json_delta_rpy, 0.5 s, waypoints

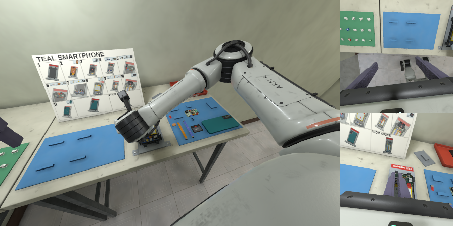R 538 -94 43, 76 -18 -62, -18 -98 6, 10. L 418 249 208, 0 0 -100, 0 -100 0, 128. Head -28 42. Camera 143 -40 406, 65 -35 -67, -48 -88 0

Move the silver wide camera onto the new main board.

{"right": {"position": {"x": 1.8, "y": -2.8, "z": -1.8}, "rotation": {"roll": 4.2, "pitch": 5.8, "yaw": 0.4}, "grip": 0.04}}
